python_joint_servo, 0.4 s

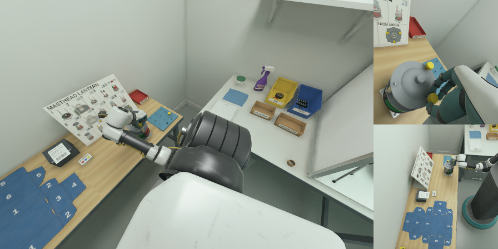R joints 13 7 102 -30 -103 66, 425 -367 973, 0 0 -100, 22 -97 0, 17, tips 16 29 124, 23 64 125, 1 57 123, -10 43 56, -22 41 50. Torso joints 460. Base. Head -69 54. Camera 19 -71 1553, 21 -55 -81, -93 -37 0
arm.servo_j([0.220, 0.118, 1.773, -0.525, -1.790, 1.159])
arm.gripper.move(0.017)
arm.move_thumb(0.016, 0.029, 0.124)
arm.move_index(0.023, 0.064, 0.125)
arm.move_middle(0.001, 0.057, 0.123)
arm.move_ring(-0.010, 0.043, 0.056)
arm.move_little(-0.022, 0.041, 0.050)
torso.move(0.460)
base.move(0.000, 0.000, 0.000)
head.move(-1.196, 0.940)

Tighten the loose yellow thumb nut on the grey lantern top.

arm.servo_j([-0.003, 0.414, 2.029, 0.051, -1.472, 0.632])
arm.gripper.move(0.019)
arm.move_index(0.022, 0.064, 0.125)
arm.move_middle(0.001, 0.061, 0.123)
arm.move_ring(-0.010, 0.042, 0.058)
arm.move_little(-0.021, 0.041, 0.051)
head.move(-1.195, 0.940)
